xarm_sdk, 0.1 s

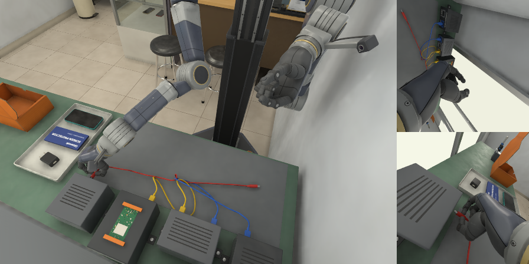R 585 -340 26, 20 1 -98, 8 -100 1, 0, tips 19 36 106, 20 56 108, 6 45 62, -10 43 56, -22 42 51. L 463 109 442, 78 -55 28, -40 -11 91, 8, tips 15 -30 124, 16 -64 125, 6 -44 74, -10 -41 66, -21 -40 59. Base. Camera 802 85 706, -59 -18 -78, -33 94 3
right.set_servo_cartesian([584.7, -339.9, 25.9, 179.4, -11.7, 4.8])
right.set_gripper_position(0)
right.move_thumb(19.2, 36.4, 106.0)
right.move_index(20.1, 55.7, 107.5)
right.move_middle(6.4, 45.5, 62.3)
right.move_ring(-10.4, 43.4, 55.5)
right.move_little(-22.1, 42.3, 50.7)
left.set_servo_cartesian([463.1, 108.7, 441.7, 72.9, -18.3, 60.2])
left.set_gripper_position(73)
left.move_thumb(14.6, -30.5, 124.1)
left.move_index(15.5, -63.7, 125.3)
left.move_middle(5.8, -43.7, 74.1)
left.move_ring(-10.3, -40.5, 66.4)
left.move_little(-21.3, -39.6, 59.1)
base.move(0.0, 0.0, 0.0)

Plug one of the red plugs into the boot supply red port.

right.set_servo_cartesian([585.1, -339.8, 25.7, 179.5, -12.0, 4.8])
right.set_gripper_position(2)
right.move_thumb(20.8, 47.8, 100.1)
right.move_index(20.7, 44.6, 100.2)
right.move_middle(6.4, 45.4, 62.4)
right.move_ring(-10.6, 43.4, 55.1)
right.move_little(-22.3, 42.6, 50.0)
left.set_servo_cartesian([462.7, 108.8, 441.8, 72.8, -18.2, 60.2])
left.move_thumb(14.7, -30.4, 124.1)
left.move_index(15.4, -63.3, 125.2)
left.move_middle(5.7, -43.8, 74.2)
left.move_ring(-10.3, -40.5, 66.5)
left.move_little(-21.0, -39.6, 59.1)
